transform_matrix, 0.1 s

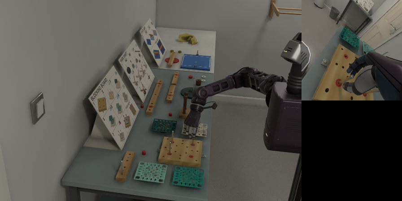R 398 -241 77, 0 0 -100, 27 96 0, 21, tips 13 23 104, 20 56 105, 6 56 105, -9 34 55, -18 32 49. Base. Camera 380 1260 991, 14 -89 -44, -99 -16 3
matrix: -0.964 0.266 -0.003 0.398 0.266 0.964 -0.003 -0.241 0.002 -0.003 -1.000 0.077; gripper: 0.021; thumb: 0.013 0.023 0.104; index: 0.020 0.056 0.105; middle: 0.006 0.056 0.105; ring: -0.009 0.034 0.055; little: -0.018 0.032 0.049
base: 0.000 0.000 0.000

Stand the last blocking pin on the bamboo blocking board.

thumb: 0.012 0.023 0.104; middle: 0.006 0.056 0.106; little: -0.017 0.033 0.050
